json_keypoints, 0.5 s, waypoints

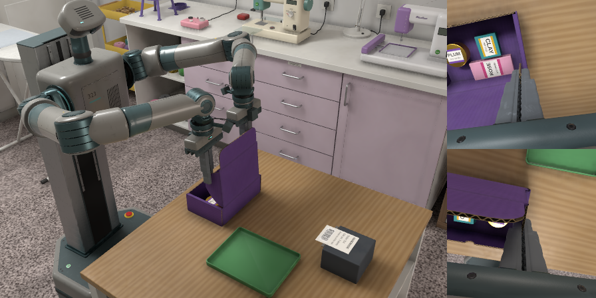R 647 -103 164, 7 -1 -100, -4 -100 0, 2. L 665 105 165, 7 0 -100, 13 99 1, 2. Base. Camera 1312 -1033 993, -46 71 -53, 85 53 -3
{"right": {"points": [639.3, -101.7, 284.2, 647.6, -91.5, 164.4, 646.7, -113.5, 164.5]}, "left": {"points": [657.2, 105.6, 284.3, 666.5, 116.1, 164.6, 663.5, 94.3, 164.5]}, "base": [0.0, 0.0, 0.000]}

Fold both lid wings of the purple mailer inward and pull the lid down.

{"right": {"points": [569.4, -89.5, 249.9, 619.8, -84.2, 140.7, 616.5, -103.9, 140.0]}, "left": {"points": [586.4, 106.5, 250.1, 635.1, 113.0, 140.2, 635.1, 92.7, 140.8]}, "base": [-0.2, -0.1, 0.000]}
